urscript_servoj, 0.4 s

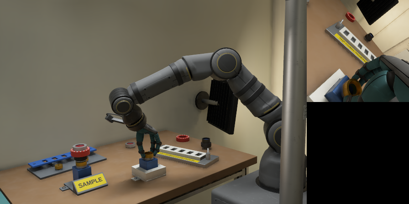R joints -39 33 18 82 -32 97 146, 370 265 75, 0 0 -100, 10 -100 0, 27, tips 12 19 104, 18 58 105, 3 58 105. Torso joints 472. Base. Camera -455 858 428, 78 -59 -18, -61 -79 -4
servoj([-0.6791, 0.5804, 0.3192, 1.4242, -0.5632, 1.6960, 2.5496])
rq_move(170)
set_thumb([0.012, 0.019, 0.104])
set_index([0.018, 0.058, 0.105])
set_middle([0.003, 0.058, 0.105])
set_torso([0.472])
set_base([0.000, 0.000, 0.0000])

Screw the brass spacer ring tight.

servoj([-0.6837, 0.6039, 0.3072, 1.3846, -0.5294, 1.7319, 2.6018])
rq_move(149)
set_thumb([0.012, 0.015, 0.104])
set_index([0.018, 0.062, 0.105])
set_middle([0.003, 0.061, 0.105])
set_base([0.000, 0.000, -0.0001])
